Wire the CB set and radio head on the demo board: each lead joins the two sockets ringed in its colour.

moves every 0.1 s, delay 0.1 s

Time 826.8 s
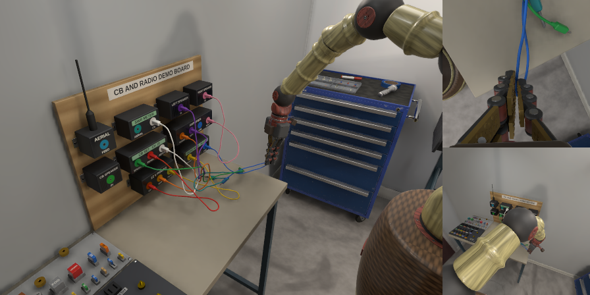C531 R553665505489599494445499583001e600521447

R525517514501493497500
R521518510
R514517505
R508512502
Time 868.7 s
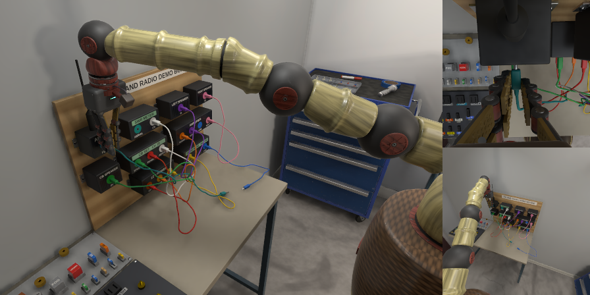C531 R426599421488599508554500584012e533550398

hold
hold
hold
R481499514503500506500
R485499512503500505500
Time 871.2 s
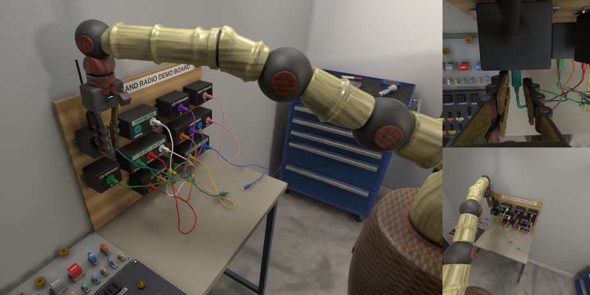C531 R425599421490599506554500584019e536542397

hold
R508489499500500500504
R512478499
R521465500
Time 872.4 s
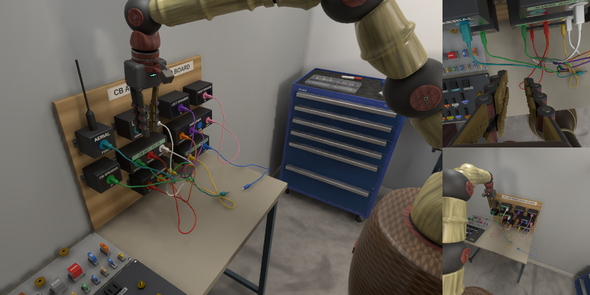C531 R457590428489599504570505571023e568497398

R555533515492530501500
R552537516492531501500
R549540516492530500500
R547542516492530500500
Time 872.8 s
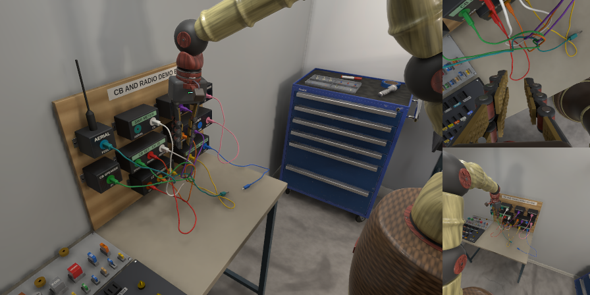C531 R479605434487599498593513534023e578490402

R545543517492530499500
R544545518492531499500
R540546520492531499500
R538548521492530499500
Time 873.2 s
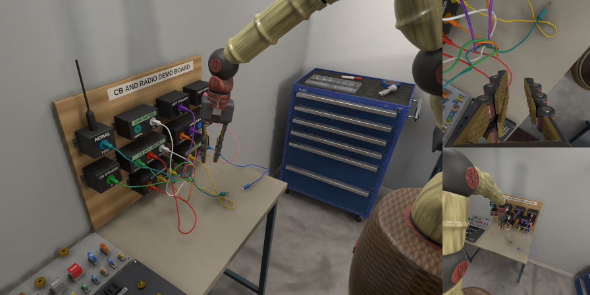C531 R497624441485599493599514490023e581491409

R534550523492529498500
R530552525492528498500
R522554528494523498500
R515555531496516498500
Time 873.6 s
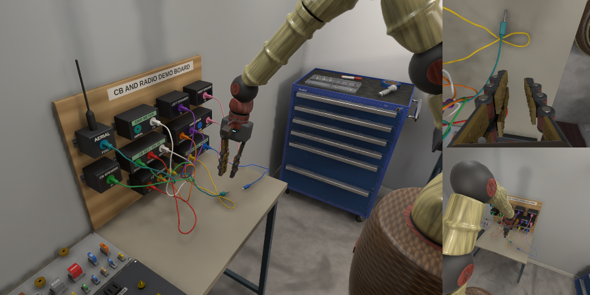C531 R509645451484598487586508450023e577500422

R503550531498509499500
R491542529
R484530522
R484520514
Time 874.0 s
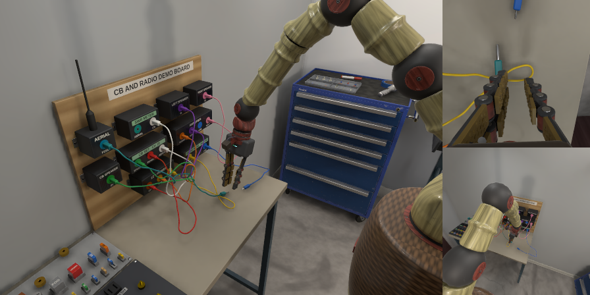C531 R508665464484598485580504440023e569515434

R489509506
hold
R500498500
hold
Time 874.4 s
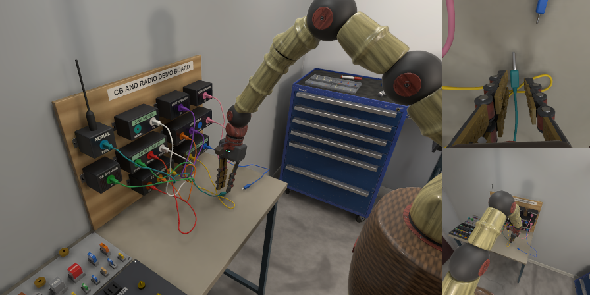C531 R505669466484598486580505441023e567519435

hold
R499500499
R497502498
R496506497501500499500
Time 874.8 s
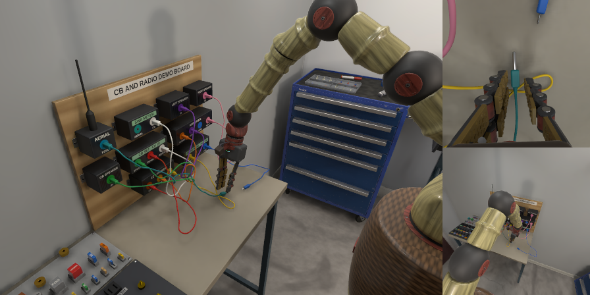C531 R504670466484598486580505441023e567519435

R496510496
R497510496
R499508496
R500503498
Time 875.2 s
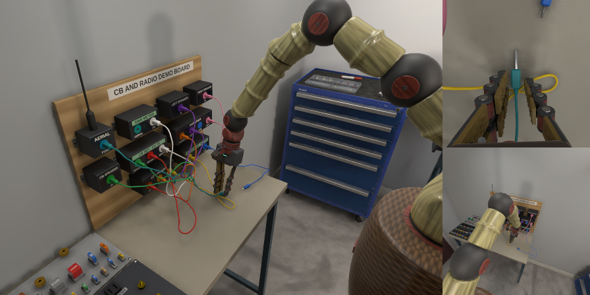C531 R502674465485598487580505441023e564522435

hold
hold
hold
hold
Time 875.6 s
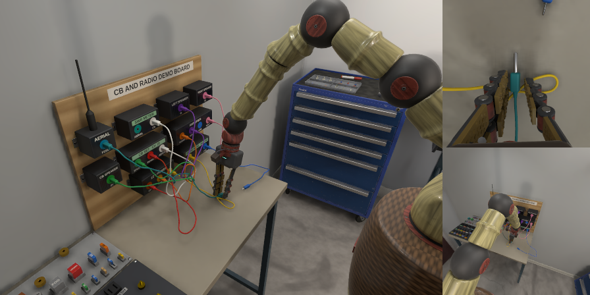C531 R502675464485598487580505441023e564523435

hold
R501498500
hold
R501498500
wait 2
R500499499
R499500497
R498500496
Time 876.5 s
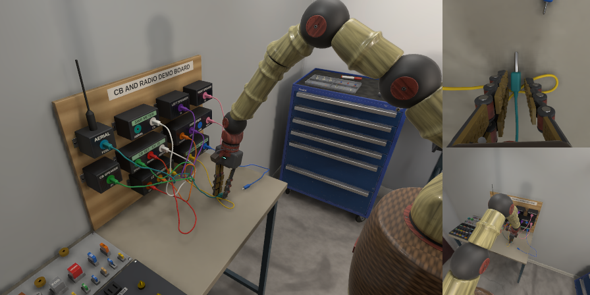C531 R501675464485598487580505441023e563523435

R499500497
hold
R501499499
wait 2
R501498500500500500477
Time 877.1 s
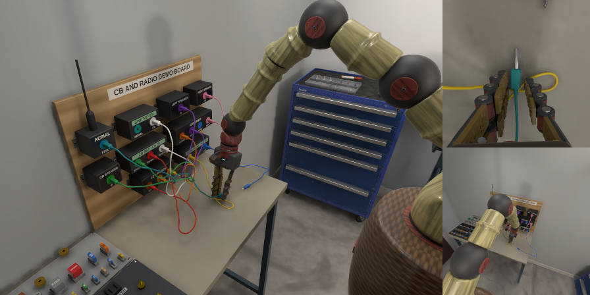C531 R500676463485598487580505441023e563523434

hold
hold
R502499500
hold
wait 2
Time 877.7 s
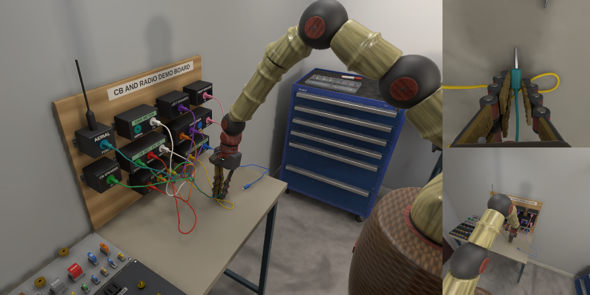C531 R500676463485598487580505441014e563523434

hold
hold
hold
hold
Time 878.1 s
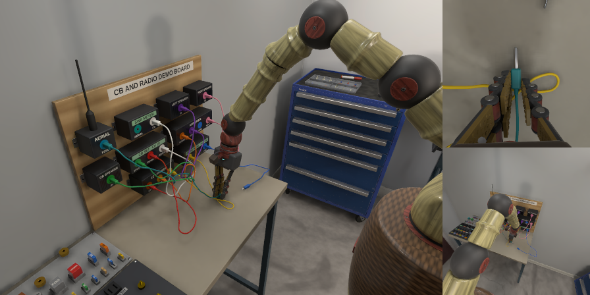C531 R500676463485598487580505441012e563523434

hold
R504492501
R507484502
R510473503
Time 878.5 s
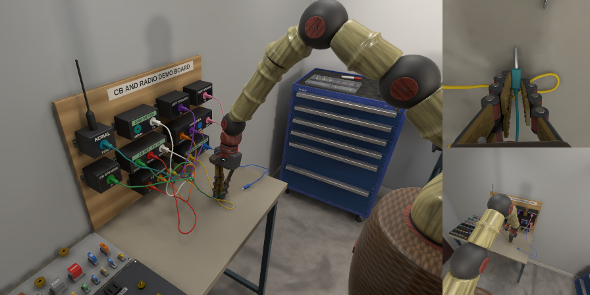C531 R501675463485598487580505441012e563523434

R513466502
R515456501
R516449498
R513443490
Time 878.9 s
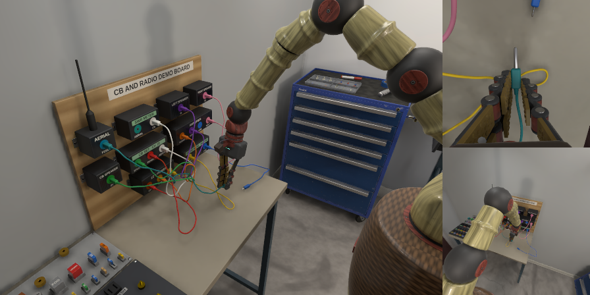C531 R506660464484598488580506441012e572509430

R508443481
R503444473500498499500
R500445469501495500500
R498447469504485501500
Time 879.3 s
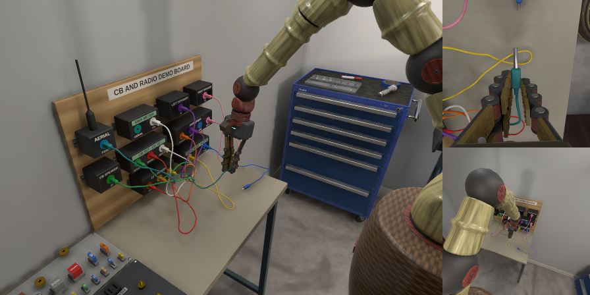C531 R509637456485598488581506442012e582494418

R497449469506475502500
R493453471508466502500
R488456474510462502500
R478462476510460501500
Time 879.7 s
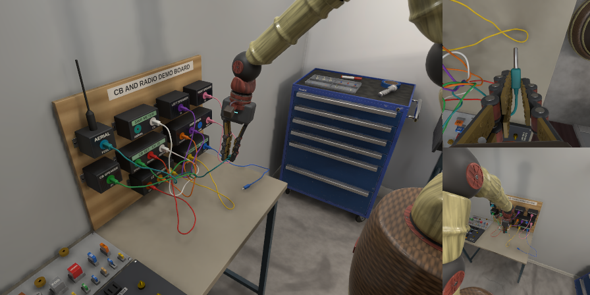C531 R506618443485599493596513476012e590485405

R470467478510460501500
R463472480510460500500
R460473481510461500500
R458474482509461500500
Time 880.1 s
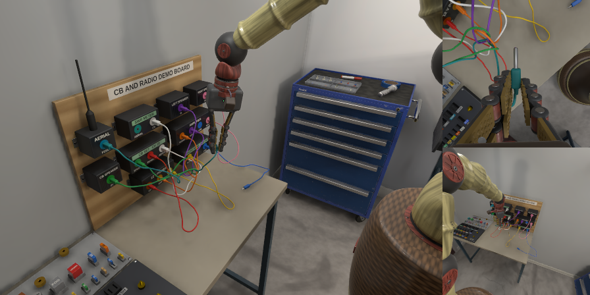C531 R493605435487599500593512534012e586485399

R457475485509462500500
R455481494509464499500
R451487504508468498500
R450497515505479499500
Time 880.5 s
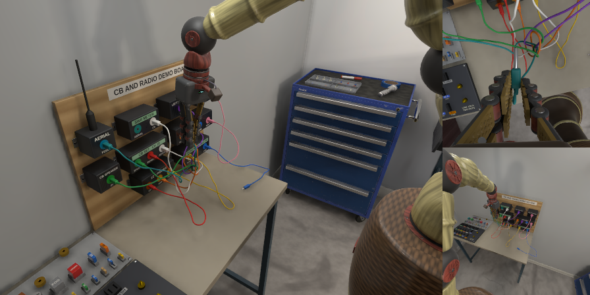C531 R477597430488599505568504573012e579489397

R452505523502491500500
R461506525
R469503522
R479500516
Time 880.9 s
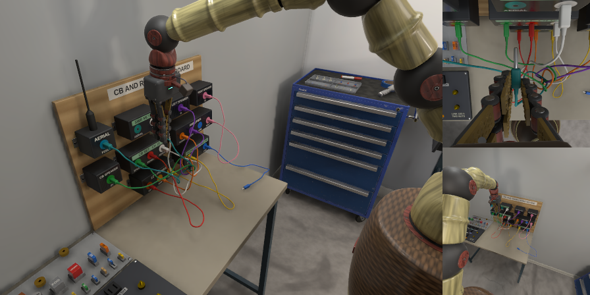C531 R455599438489599507552500585012e560506403

R486499510
R494498505
hold
hold
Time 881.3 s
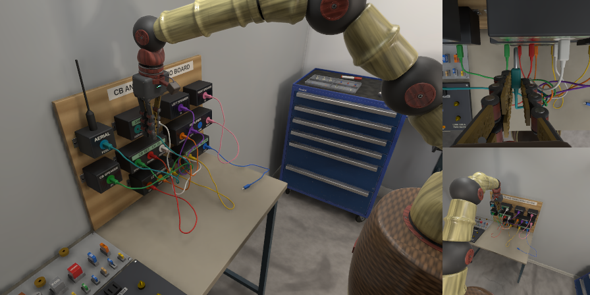C531 R449599442488599507553500585012e557510405

hold
hold
hold
hold
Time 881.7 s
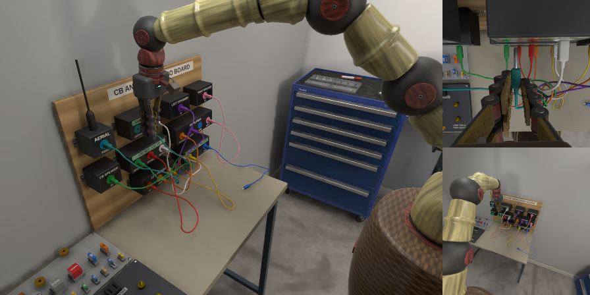C531 R449599442488599508553500585012e557510405

R500498501500499501500
R498498502
R495498504
R493499506
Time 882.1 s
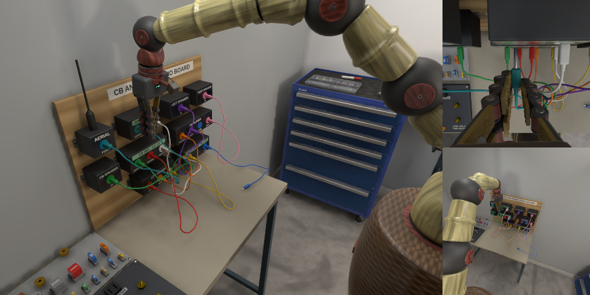C531 R448599443487599507552500585012e556511405

R492498507501500501500
R492498507
R492498507
R491498508501500502500
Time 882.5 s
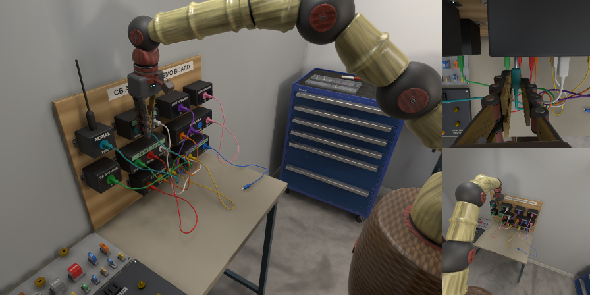C531 R445599445487599508552500585012e554515406

R489497509501500503500
R488497510502500504500
R485497512
R485497512
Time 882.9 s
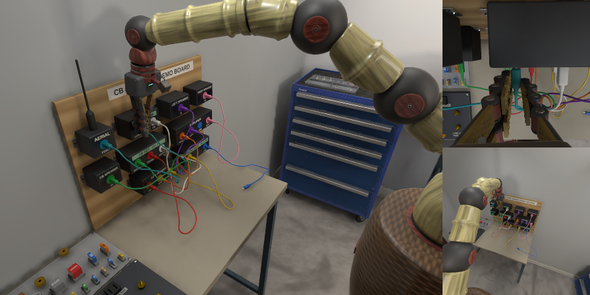C531 R441599447487599508552500585012e549522408

R486497511502500504500
R484497512
R484497512503500506500
hold
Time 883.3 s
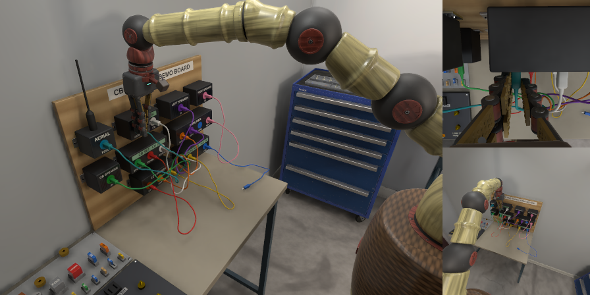C531 R441599447488599508552499585012e547526410

hold
R488497509502500505500
R493497506502500504500
R498498503501500503500
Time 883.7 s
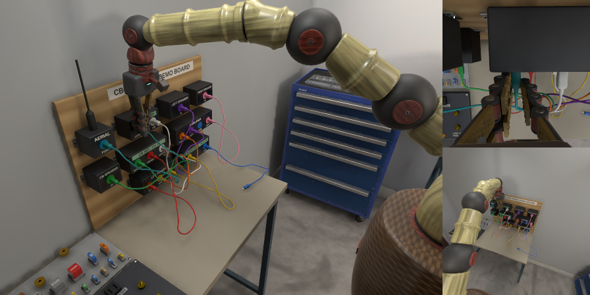C531 R441599447488599508552499585012e547525409

R501498500500500502500
R502498500
hold
hold
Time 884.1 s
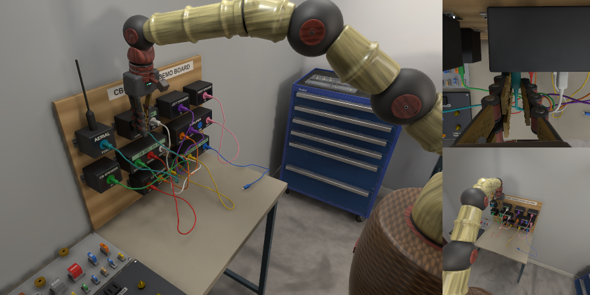C531 R441599447488599508552500585012e550521409

R502498501501500501511
hold
R502498500
R502498500500500501500
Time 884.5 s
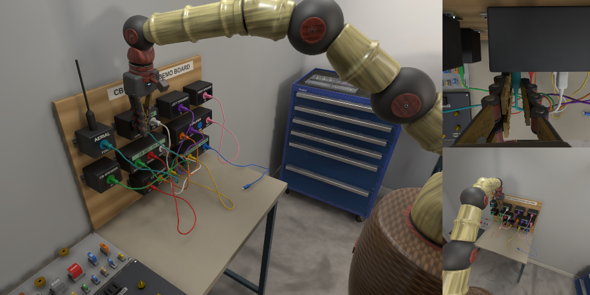C531 R441599447488599508552500585012e550520408

hold
hold
hold
hold
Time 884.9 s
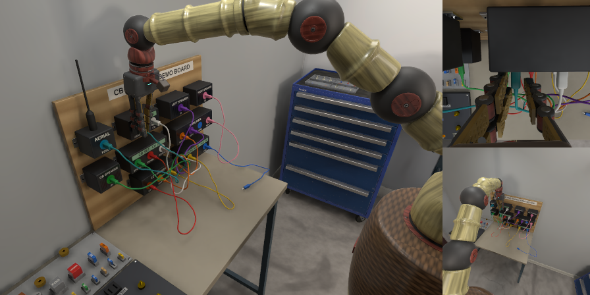C531 R441599447487599508552500585022e550520408

hold
hold
R507491497
R515484495
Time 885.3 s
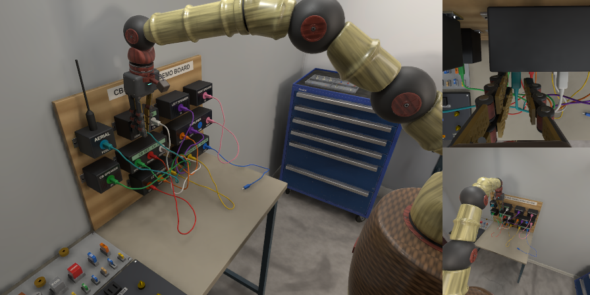C531 R442599447487599508552500585022e551519408

R530482492
R545487492
R557497496500497500500
R562508503500493499500
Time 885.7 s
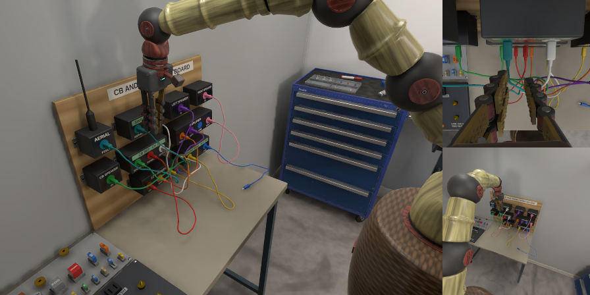C531 R457594444486599508551500586023e565501404

R563520509499486498500
R559526513499480498500
R556531516499475499500
R554532518499474499500
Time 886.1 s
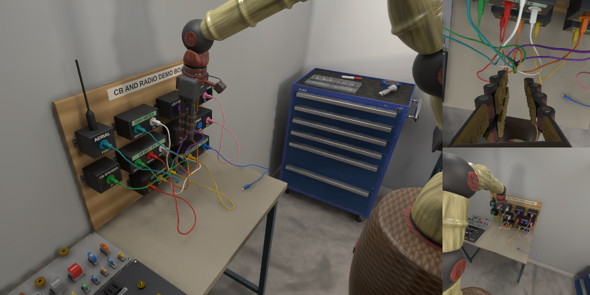C531 R481605449486599504527500596023e579492406

R553534520499473499500
R550536522499473500500
R547539524499473500500
R544541525500473501500
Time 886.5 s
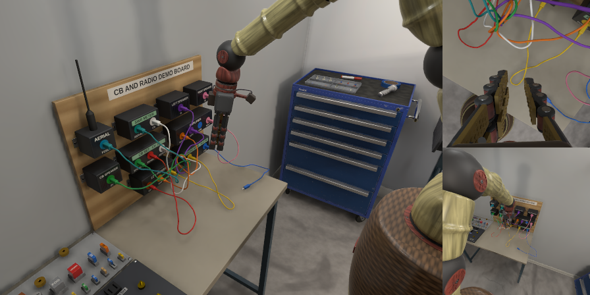C531 R499618457485599498494502600023e584490411

R541543526500473501500
R540544526500473502500
R536546527500473502500
R534548527500474503500
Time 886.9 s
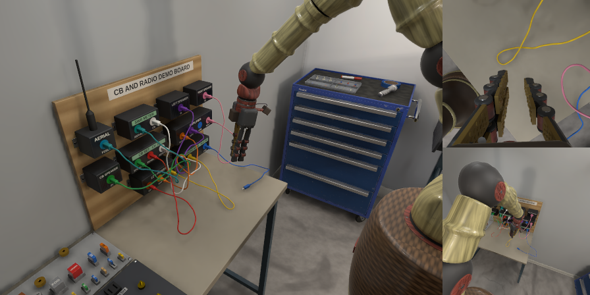C531 R517639469485598490453502588023e585498426

R529551528501479503500
R526552527501486502500
R519550523501492501500
R513544518
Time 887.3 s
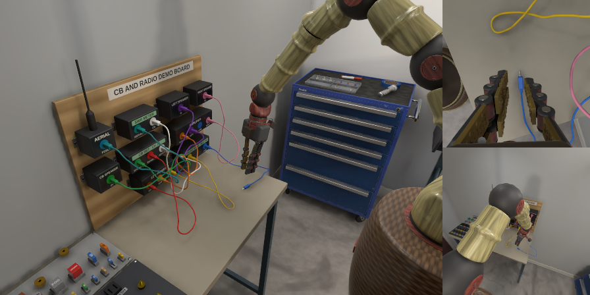C531 R527661480485598486435500576023e583511440

R507535511
R503524504
R501511500
R501503498
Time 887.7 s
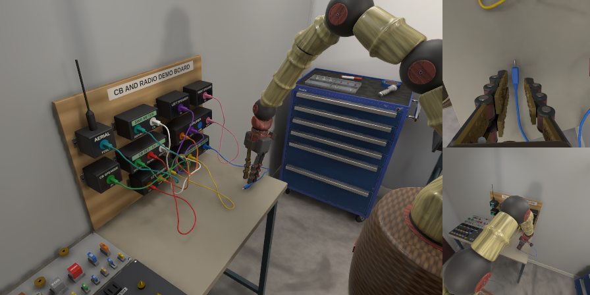C531 R529672483485598487434500575023e581519446

hold
hold
hold
hold
hold
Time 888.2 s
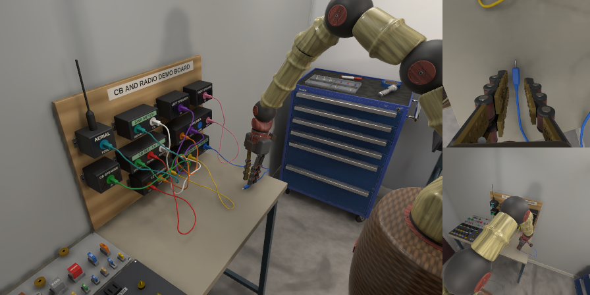C531 R529672483485598487434500575023e580519446

R500498499
hold
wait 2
R501501500
R502505500
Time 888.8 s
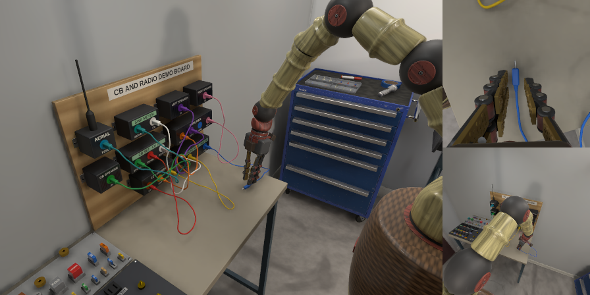C531 R529673483485598487434500575023e580519446

R502510500
R501512500
R501510499500501500500
R501507499
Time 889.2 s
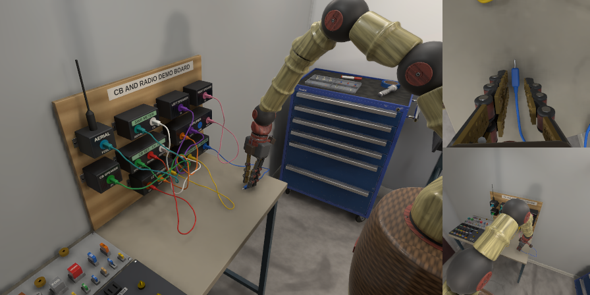C531 R529678483485598487434500576023e579523447

hold
hold
R501500499500500500477
hold
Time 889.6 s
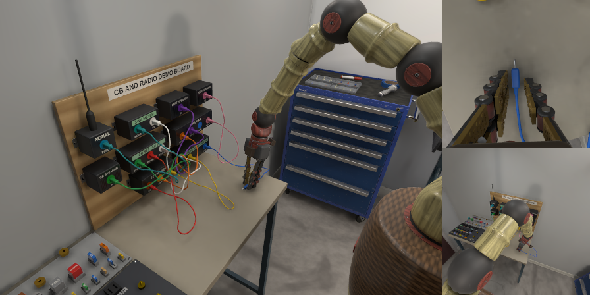C531 R529678483485598487435500576023e579523448

hold
hold
hold
hold
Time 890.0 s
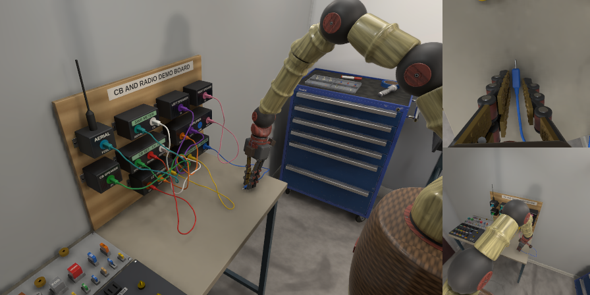C531 R529678483485598487435500576011e578523448

hold
hold
hold
hold
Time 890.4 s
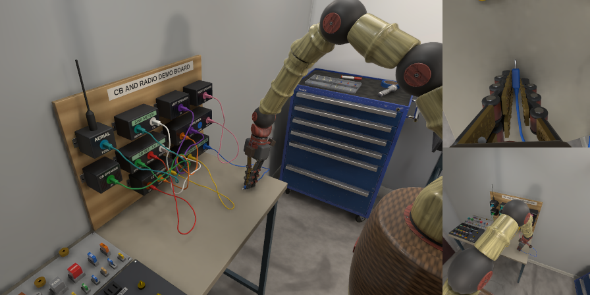C531 R529678483485598487435500576010e579523448

hold
hold
R501490500
R501481499
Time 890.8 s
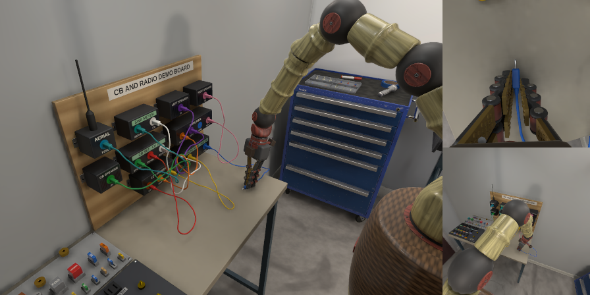C531 R529678483485598487435500576010e579523448

R500467499
R499457498500501500500
R497446499502510498500
R495443499503522496500
